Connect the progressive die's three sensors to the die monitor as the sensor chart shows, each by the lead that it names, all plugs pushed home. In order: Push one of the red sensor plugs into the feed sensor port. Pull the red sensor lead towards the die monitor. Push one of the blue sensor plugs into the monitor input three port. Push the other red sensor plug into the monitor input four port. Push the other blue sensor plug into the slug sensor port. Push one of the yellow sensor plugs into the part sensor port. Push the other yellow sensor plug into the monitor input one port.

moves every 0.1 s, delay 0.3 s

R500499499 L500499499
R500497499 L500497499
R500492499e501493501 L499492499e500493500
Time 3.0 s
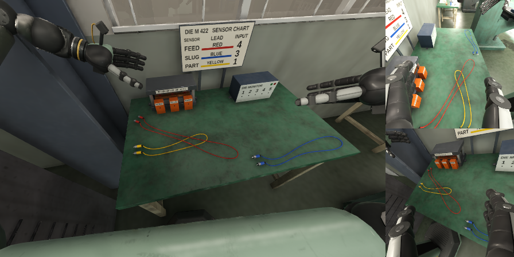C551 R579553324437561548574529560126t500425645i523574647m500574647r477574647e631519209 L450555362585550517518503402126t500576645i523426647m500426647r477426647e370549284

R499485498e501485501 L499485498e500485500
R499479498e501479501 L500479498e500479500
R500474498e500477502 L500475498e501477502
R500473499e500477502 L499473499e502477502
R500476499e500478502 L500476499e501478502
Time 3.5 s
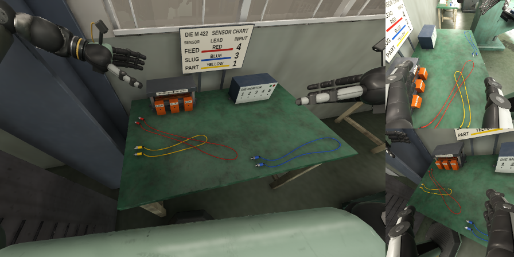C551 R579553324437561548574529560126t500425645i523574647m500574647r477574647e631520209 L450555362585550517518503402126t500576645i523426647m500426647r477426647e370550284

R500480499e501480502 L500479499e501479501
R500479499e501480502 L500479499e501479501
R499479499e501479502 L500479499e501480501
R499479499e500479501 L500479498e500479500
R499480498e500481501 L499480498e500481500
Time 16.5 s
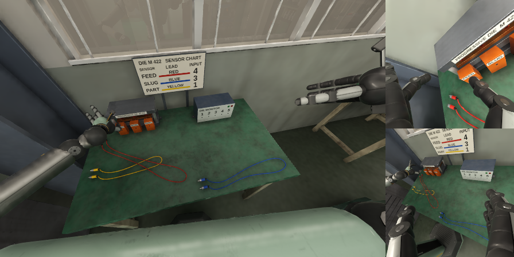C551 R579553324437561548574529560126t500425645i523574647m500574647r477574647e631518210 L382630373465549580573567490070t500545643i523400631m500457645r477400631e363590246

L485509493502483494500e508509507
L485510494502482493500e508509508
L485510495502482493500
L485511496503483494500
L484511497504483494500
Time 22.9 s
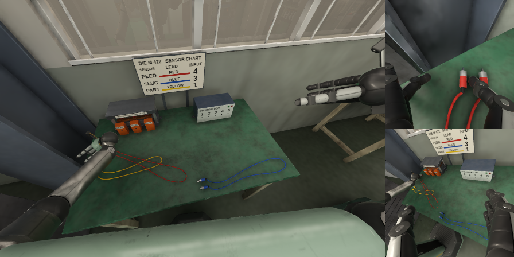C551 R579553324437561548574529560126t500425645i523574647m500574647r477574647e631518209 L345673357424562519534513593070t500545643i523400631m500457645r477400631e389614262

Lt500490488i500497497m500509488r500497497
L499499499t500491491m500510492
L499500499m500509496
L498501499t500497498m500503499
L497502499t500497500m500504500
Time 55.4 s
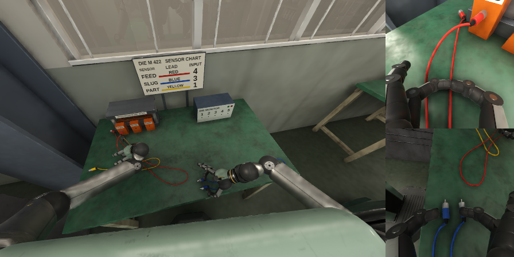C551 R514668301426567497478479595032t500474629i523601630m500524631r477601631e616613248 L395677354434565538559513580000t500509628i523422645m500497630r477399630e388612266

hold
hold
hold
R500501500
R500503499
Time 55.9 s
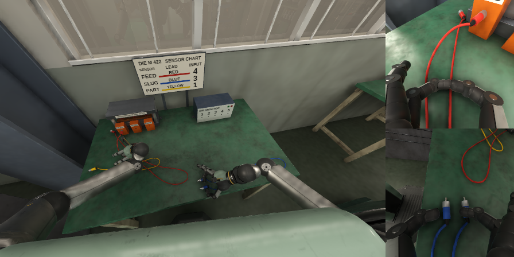C551 R514673301426567497477479595032t500474629i523602629m500524631r477601631e614615247 L395677354434565538559513580000t500509628i523422645m500497630r477399630e388612266

R499505499
R499505499
R499505500
R499505500
R499499500 L499500500500500500500
hold
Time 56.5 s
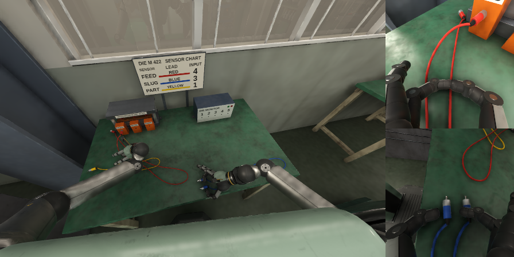C551 R514675301426567497478479595032t500474629i523603629m500524631r477601631e613615247 L395677354434565538559513580000t500509628i523422645m500497630r477399630e388612266

Lr500506505
L500500498r500506505
hold
Lt500481486r500508506
Lr500509506
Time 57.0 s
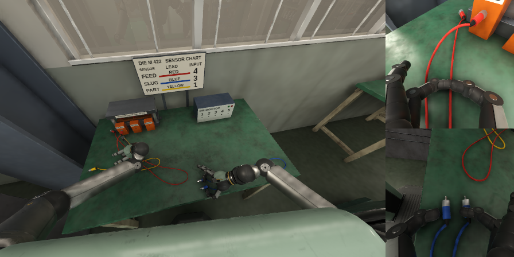C551 R514675301426568497477480595031t500474629i523603629m500524631r477601631e614615247 L395677354434565537558514580000t500509628i523422645m500497630r477400632e388612266

Lr500508506
Lt500481485m500529473r500506505
hold
R500501499t500503500m500497500r500502498
R501502498498500500500t500505500m500495500 Lr500508506
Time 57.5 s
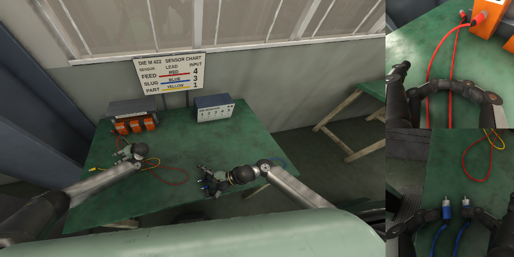C551 R514675301426567497478479595032t500474629i523603629m500524631r477601631e614615247 L395677354433565537558515580000t500509629i523422645m500497631r477402633e388612266

R501503497496500499500m500495500 Lr500509506
R501504497496500499500t500504500m500495500
R501504497497499499500t500503500m500495500 Lr500506505
R501504498498500499500m500495500
R500505499498500499500t500502500m500495500
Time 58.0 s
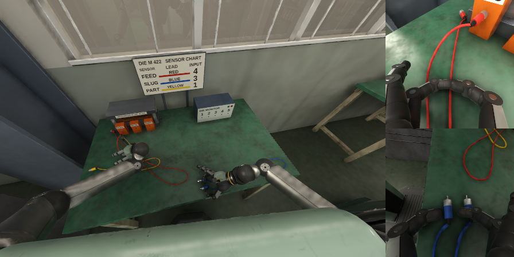C551 R514675300426567496477482596026t500477629i523603629m500520631r477600631e613615248 L395677354433565537558515580000t500509629i523422645m500497631r477402634e388612266

Rt500503500m500496500
Rt500504500m500496501 Lr500507505
Rt500504500m500496501 Lr500508506
Rt500504500 Lr500507505
R500505498t500502500m500496501
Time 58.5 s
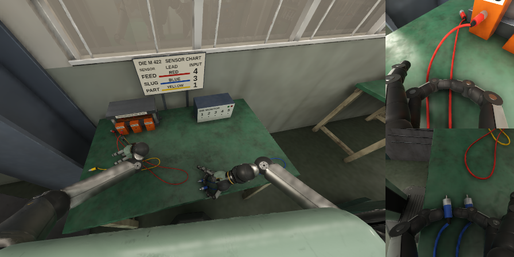C551 R514676300427568493477486596015t500481629i523603629m500513630r477600631e613616250 L395677354433565537558515580000t500509629i523422645m500497631r477402634e388612266

Rt500506496i500498502m500491495r500501499
Rt500513491i500494505m500481486r500498501
Rt500519486m500473477r500495504
Ri500494505m500473478r500494505
Rt500520486i500494505m500472478r500495504
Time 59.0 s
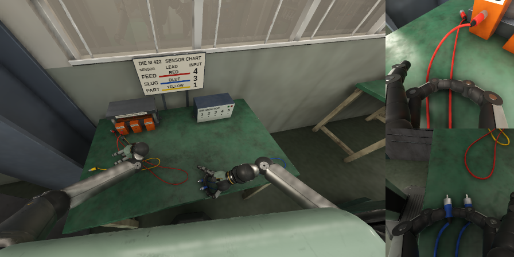C551 R514676300427568493477485596008t500484629i523602629m500510630r477600631e613616249 L395677354433565537558515580000t500509629i523422645m500497631r477403634e388612266

Ri500493505r500495504
Rt500520485i500493505
Ri500510491r500508493
Rr500512489
Rr500514486
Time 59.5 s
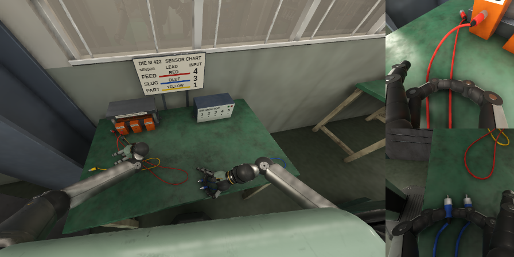C551 R514676300427568494477485596007t500485629i523593637m500510630r477595636e613616249 L395677354433565537558515580000t500509629i523422645m500497631r477402634e388612266

Rr500505495
Rr500496504
Rr500494506
hold
hold
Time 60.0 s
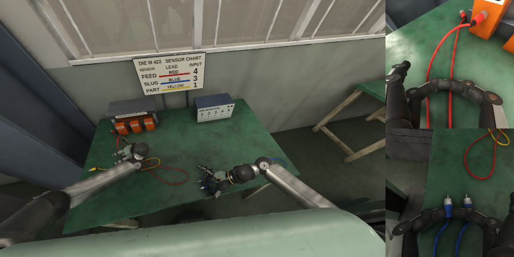C551 R514676300427568493477485596007t500485629i523603629m500510630r477605626e613616249 L395677354433565537558515580000t500509629i523422645m500497631r477402634e388612266

hold
hold
Rr500504496
hold
hold
hold
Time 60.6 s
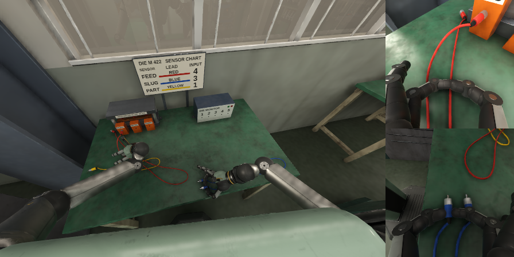C551 R514676300427568493477485596007t500485629i523603628m500510630r477600632e613616249 L395677354433565537558515580000t500509629i523422645m500497631r477402634e388612266

hold
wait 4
R500502498
R500498498
R500490501498501500500
R501483505499502500500 Lr500506505
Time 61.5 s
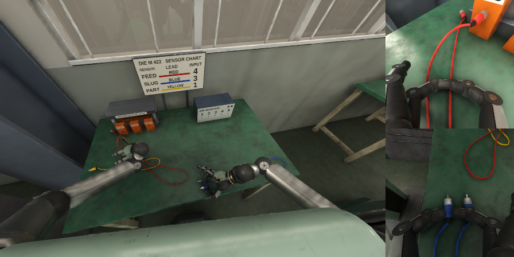C551 R514676300427568493477485596007t500485629i523603628m500510630r477604628e613616249 L395677354433565537558515580000t500509629i523422645m500497631r477402634e388612266

R504480512500506500500
R507480520500510500500
R509484528499513500500 Lr500508506
R511487535499516499500 Lr500508506
R512489538500518499500 Lr500508506
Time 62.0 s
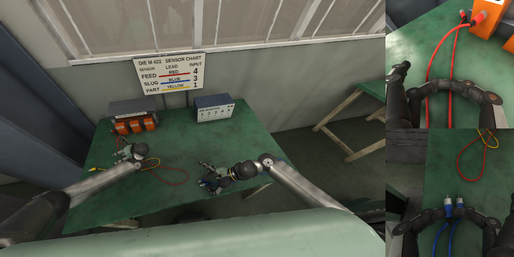C551 R516668304427568497483487598007t500485630i523603628m500510630r477604628e615614250 L395677354433565537558515580000t500509629i523422645m500497631r477402633e388612266

R513491540500519500500
R513493539500519500500
R513493539500519499500 Lr500509506
R512494539500519499500
R511495540500519499500 Lr500508506
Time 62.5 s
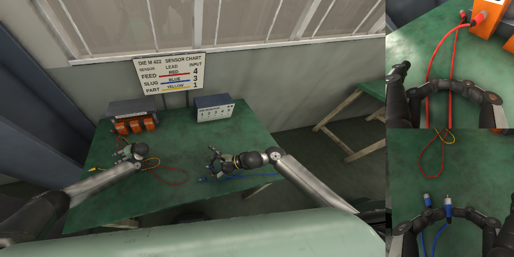C551 R523662324430569519515488598007t500485630i523603628m500510630r477604628e616613250 L395677354433565537558515580000t500509629i523422645m500497631r477403634e388612266

R512496539500518500500 Lr500506505
R512498539500519500500
R512499539500519499500 Lr500509506
R512500539500519499500
R512501540500519499500
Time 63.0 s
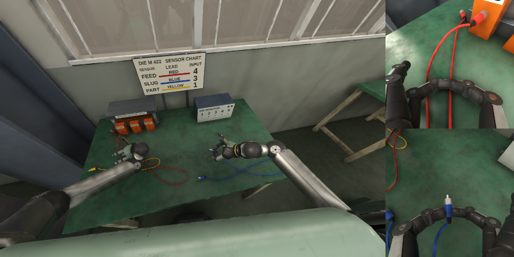C551 R530659347441569541548489587007t500485630i523603628m500510630r477604628e612616253 L395677353433565536558515580000t500509629i523422645m500497631r477403634e388612266

R511502539500518499500
R511504539500518499500
R511505540500519499500
R511506540500519499500
R511507539500519500500
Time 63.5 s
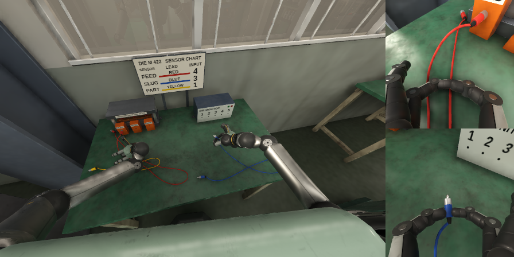C551 R537660370459570558575490565007t500485630i523603628m500510630r477604628e604621260 L394677353433565536558515580000t500509629i523422645m500497631r477406636e388611266

R509508537500518500500
R506508535500516499500
R503508533501514499500
R499508528501512499500
R496508523500509499500e486496521
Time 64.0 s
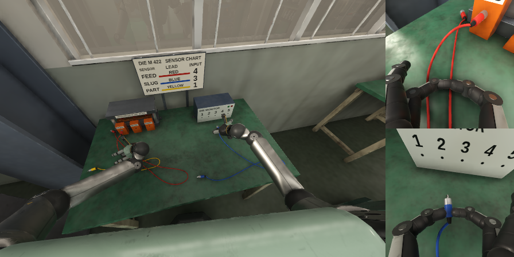C551 R544665392481571568593491536007t500485630i523603628m500510630r477604628e592625270 L394677353433565536558516580000t500509629i523422645m500497631r477406636e388611266

R496506518500507499500
R497504512501505500500
R497502507501503500500
R498501503
hold
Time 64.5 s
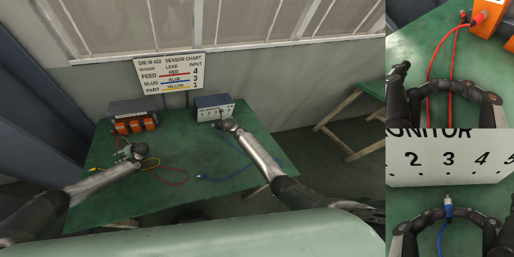C551 R544669405494571570598490518007t500485630i523603628m500510630r477604628e583623281 L395677353433565536558516580000t500509629i523422645m500497631r477406636e388611266

hold
hold
hold
hold
R500496500499500499500
